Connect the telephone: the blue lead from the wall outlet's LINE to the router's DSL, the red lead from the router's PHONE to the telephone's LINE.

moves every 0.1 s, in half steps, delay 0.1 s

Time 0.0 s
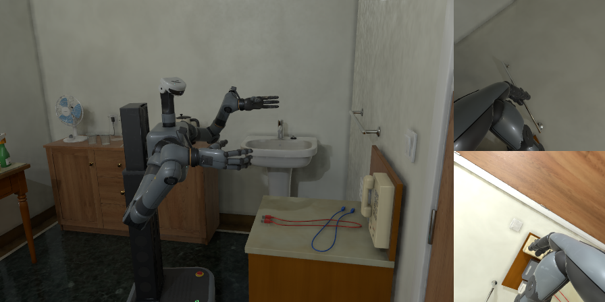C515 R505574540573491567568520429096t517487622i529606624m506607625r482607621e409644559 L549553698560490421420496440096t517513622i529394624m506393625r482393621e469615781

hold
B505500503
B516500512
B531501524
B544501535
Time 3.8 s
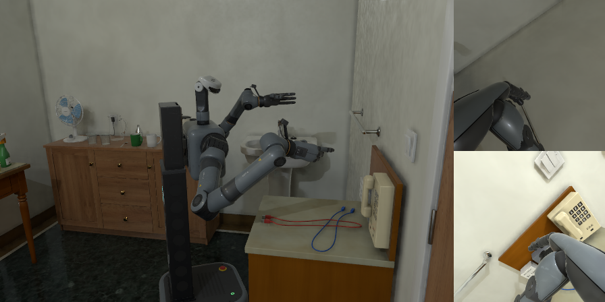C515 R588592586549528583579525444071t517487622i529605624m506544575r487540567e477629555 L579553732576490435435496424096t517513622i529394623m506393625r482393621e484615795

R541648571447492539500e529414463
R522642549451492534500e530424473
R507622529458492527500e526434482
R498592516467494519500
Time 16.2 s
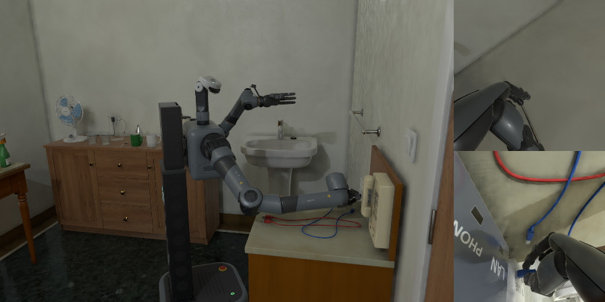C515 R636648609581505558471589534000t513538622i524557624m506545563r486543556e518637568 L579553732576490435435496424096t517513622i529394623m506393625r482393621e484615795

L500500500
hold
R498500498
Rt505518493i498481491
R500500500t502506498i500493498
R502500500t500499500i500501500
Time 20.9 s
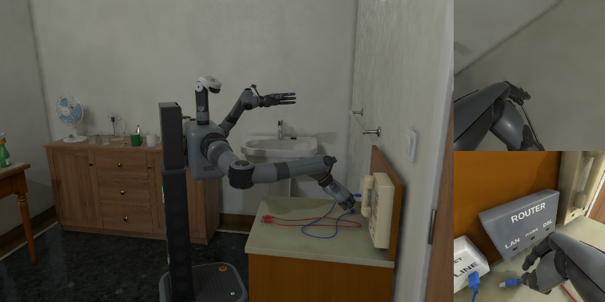C515 R623649592548577543543522412000t517536624i524556625m506544575r487540567e510603552 L579553732576490435435496424096t517513622i529394623m506393625r482393621e484615795

R506514511500508500500
R511520519500510500500t500492500i501508501
R512524522500510500500t500497500i500502501
R511526521500510500500t500493500i500506500
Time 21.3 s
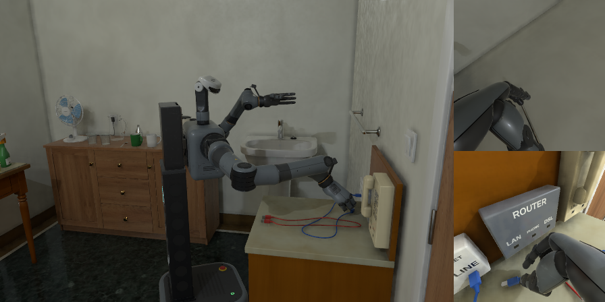C515 R625653594550577540538522410005t517531624i525562625m506544575r487540567e514608554 L579553732576490435435496424096t517513622i529394623m506393625r482393621e484615795

R510524515i500505500
R510522511
R509522509500502500500i500502500
R509518507
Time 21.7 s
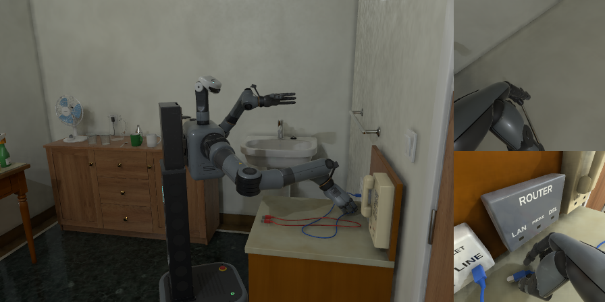C515 R627658597552577538534522409013t517526624i525567625m506544575r487540567e518612556 L579553732576490435435496424096t517513622i529394623m506393625r482393621e484615795

R507514505
R502506502
hold
Ri500501500
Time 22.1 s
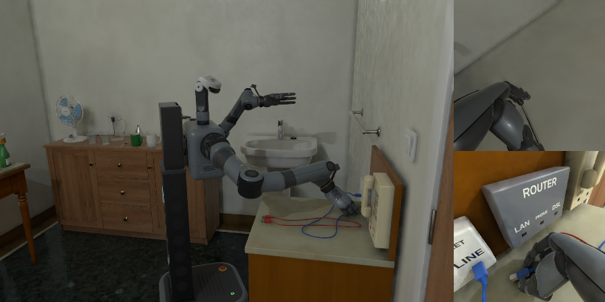C515 R628660598552576538534522409013t517526624i525566625m506544575r487540567e518614557 L579553732576490435435496424096t517513622i529394623m506393625r482393621e484615795

hold
Rt500504500i500498500
R498502498
R498500498t501509498i500493498m500500497r500500498
Rt501514496i499487496r500500497
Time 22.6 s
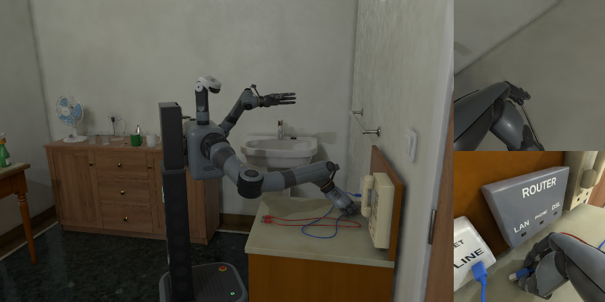C515 R628660598552577538534522409004t517532623i525562624m506544573r487540566e518614557 L579553732576490435435496424096t517513622i529394623m506393625r482393621e484615795

R500500500t502518494i499483494m500500497r500500497
R500500500t501511496i499489496m500500497r500500497
Rt502511497m500500497r500500497
Ri499489496m500500497r500500497
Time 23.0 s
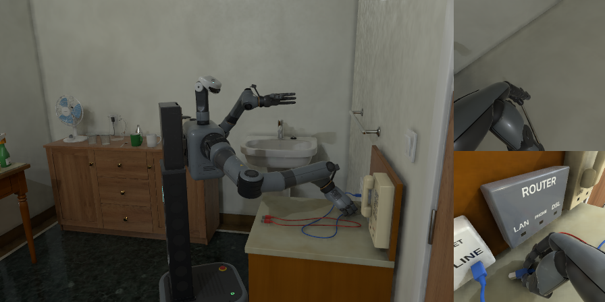C515 R628660598552577538534522409000t516536622i525558623m506544570r487540563e518614557 L579553732576490435435496424096t517513622i529394623m506393625r482393621e484615795

Rt502512496m500500497r500500497
Rt502513496i499488496m500500497r500500497
R500490500i499487495m500500497
R500478500t503514495m500500497r500501498
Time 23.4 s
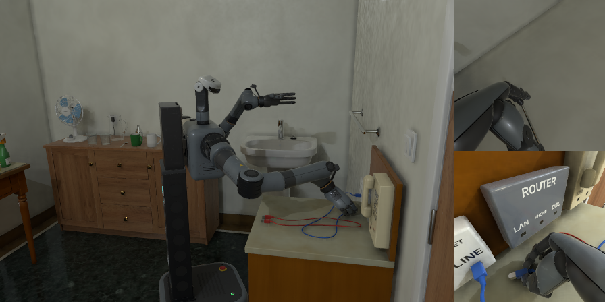C515 R628659598552577538534522409000t516536622i525558623m506544566r487540559e518613557 L579553732576490435435496424096t517513622i529394623m506393625r482393621e484615795

R502460500t503515495i499486495m500500497r500501498
R502452502m500501498
R500466502
Rt504516495i499484494r500501499
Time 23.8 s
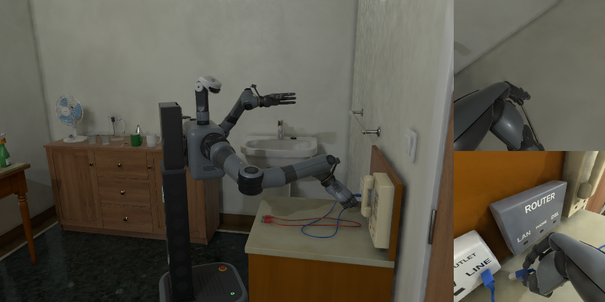C515 R628651598552577538534522409000t515536622i525558624m506545564r487541557e519610556 L579553732576490435435496424096t517513622i529394623m506393625r482393621e484615795

hold
hold
R493494495510506502500
R486488486523514507500e485504494
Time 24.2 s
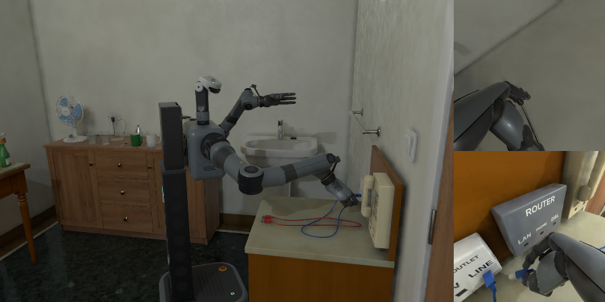C515 R628651598552576539532525409000t515536623i524558624m506545564r487542556e518609556 L579553732576491435435496424096t517513622i529394623m506393625r482393621e484615795

R481484479534520509500
R476484475542524510500
R476480473544526511500
R474480476544526511500
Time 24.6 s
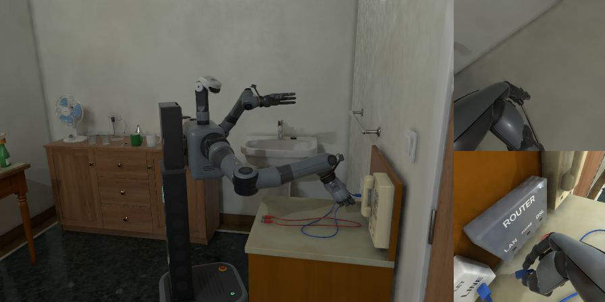C515 R622646593555565553512556418000t515536623i524558624m506545564r486542556e513610554 L579553732576490435435496424096t517513622i529394623m506393625r482393621e484615795

R474480476544526511500
R474482476544526511500e473524496
R476484475544526511500
R478488473544526511500
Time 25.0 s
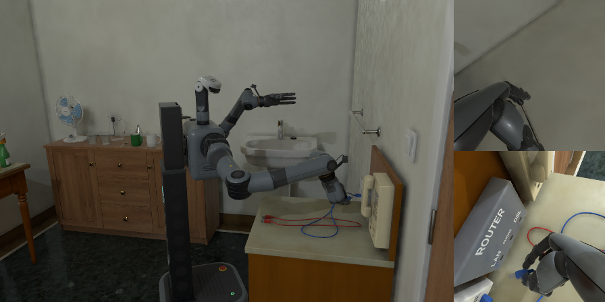C515 R618642588560553560494578437000t515536623i524558624m506545564r486542556e506614552 L579553732576490435435496424096t517513622i529394623m506393625r482393621e484615795

R482492472544526511500
R484496472544526511500
R488500472544526509500
R489502471544526509500
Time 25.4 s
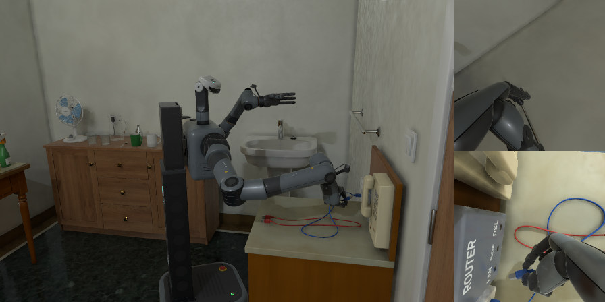C515 R614641582569537562478592469000t515536623i524558624m506545564r486542556e502620553 L579553732576490435435496424096t517513622i529394623m506393625r482393621e484615795

R491506471544526511500
R495510468544526511500
R499514468544526511500
R499516468544526511500e497540519
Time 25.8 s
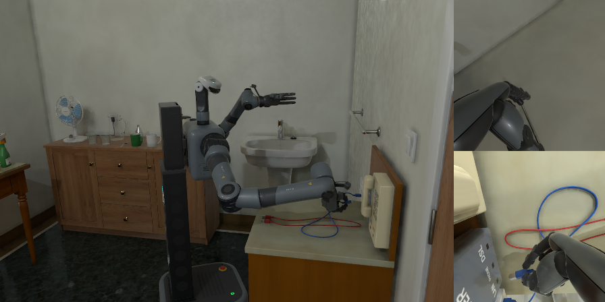C515 R613642575578523558467594506000t515536623i524558624m506545564r486542556e500627555 L579553732576490435435496424096t517513622i529394623m506393625r482393621e484615795

R499516468544526509500
R501518467544526509500
R502514471538522508500
R501510480527516506500
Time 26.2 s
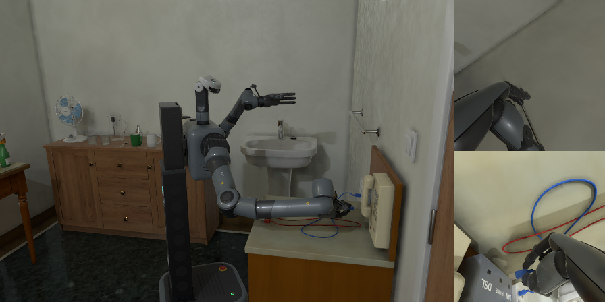C515 R614646567587512548465583543000t515536623i524558624m506545564r486542556e499634559 L579553732576491435435496424096t517513622i529394623m506393625r482393621e484615795

R500506490515510504500t505517494i499484493r500501500
R499502496
hold
hold
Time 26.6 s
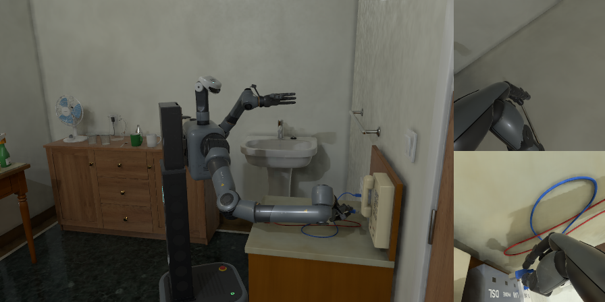C515 R614646566588511546465580548000t516536623i524558624m506545564r486543556e499635560 L579553732576490435435496424096t517513622i529394623m506393625r482393621e484615795

R512502496
R523504492500500502500
R529506491
R527506492500498502500
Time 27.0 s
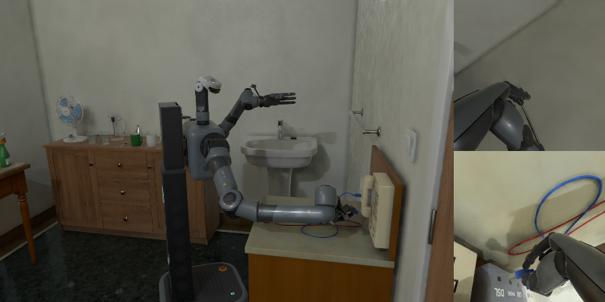C515 R618647565588511546464580548000t516536623i524558624m506545564r486543556e504634560 L579553732576491435435496424096t517513622i529394623m506393625r482393621e484615795

R517502495
hold
hold
hold
